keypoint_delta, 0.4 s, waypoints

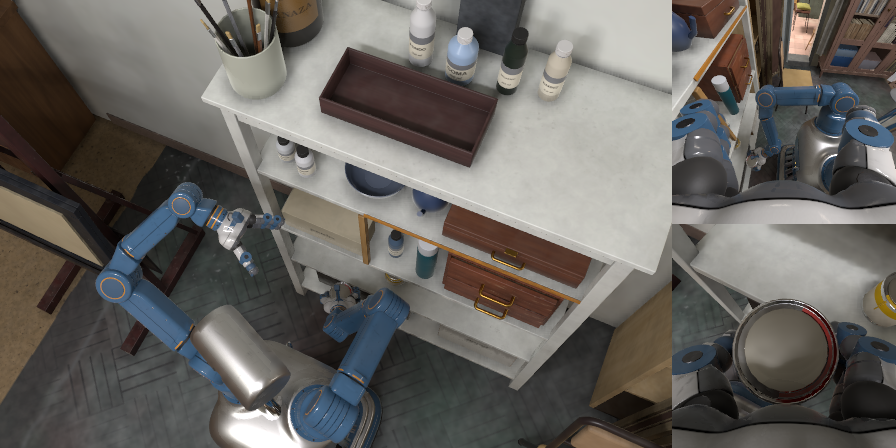R -155 2315 723, 1 70 72, 100 0 -1, 71, tips 0 -47 116, 15 46 117, -15 48 117. L -298 1583 629, 82 40 -40, -38 -14 -91, 115, tips 0 72 116, 15 -71 117, -15 -71 117. Camera 2871, -7 92 39, 100 7 0

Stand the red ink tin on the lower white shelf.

R508540636514499501485501500t500523495i499482497m502479497 L500500500
